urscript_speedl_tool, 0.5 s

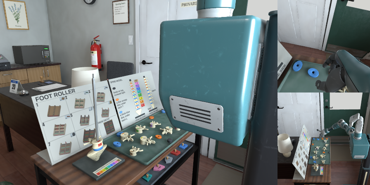R 234 447 1243, -29 90 33, 76 1 65, 25, tips 15 19 125, 15 75 125, 6 43 74, -10 41 66, -21 39 60. Base. Camera 522, 0 27 96, 100 1 0

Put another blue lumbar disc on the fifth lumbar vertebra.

speedl(in_tool([0.024, 0.027, 0.092, -0.01, 0.00, 0.02]), a=5)
rq_move(190)
set_thumb([0.000, 0.000, 0.000])
set_index([0.000, 0.000, 0.000])
set_middle([0.000, 0.000, 0.000])
set_ring([0.000, 0.000, 0.000])
set_little([0.000, 0.000, 0.000])
set_base([0.000, 0.000, 0.000])
